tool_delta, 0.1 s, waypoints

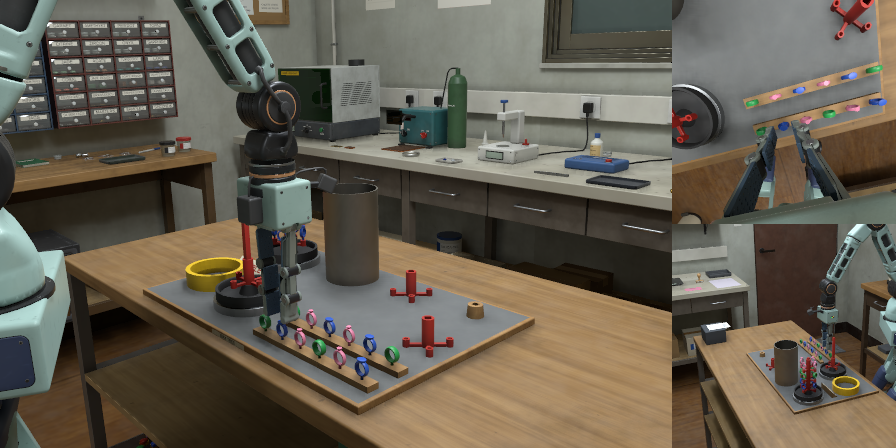R -91 352 884, 0 100 0, 66 0 -75, 29. Base. Camera 429, -1 26 97, 100 3 0

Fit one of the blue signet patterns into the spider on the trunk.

R500500502 B499500500
